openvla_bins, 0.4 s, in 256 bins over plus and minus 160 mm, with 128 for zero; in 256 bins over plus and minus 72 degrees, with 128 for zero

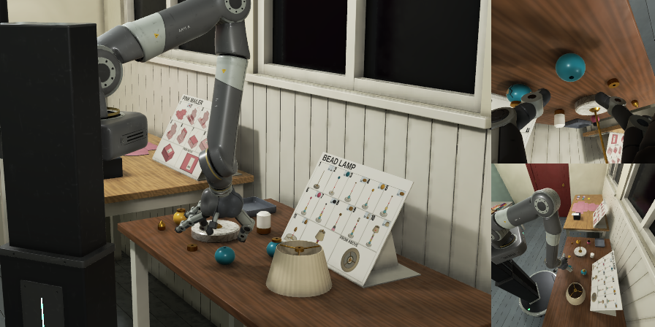R -57 191 2078, 4 70 71, -96 -17 23, 70, tips 0 -48 176, 30 124 157, 0 46 178, -30 119 162. Base. Camera 749, 0 -97 -23

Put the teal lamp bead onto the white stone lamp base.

126 131 128 128 127 128 120 128 128 128 128 128 128 128 128 128 128 130 127 128 128 128
